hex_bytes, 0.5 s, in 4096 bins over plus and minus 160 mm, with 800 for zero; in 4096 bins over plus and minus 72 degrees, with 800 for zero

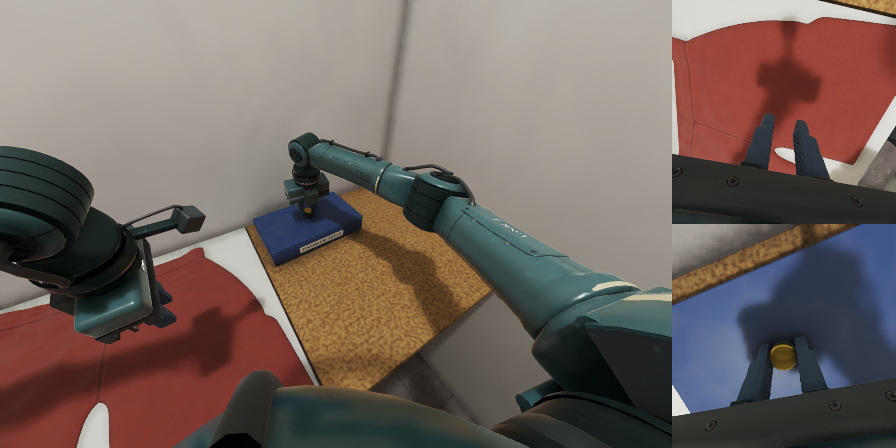R -83 402 530, -7 99 16, 91 -1 42, 25. L -242 291 164, -12 98 18, 53 22 -82, 22. Base. Head -17 40. Camera 1271, 0 64 77, 100 0 0

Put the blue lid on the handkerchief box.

80C8047E88008008008EC800800800800800800CCD800800800800800
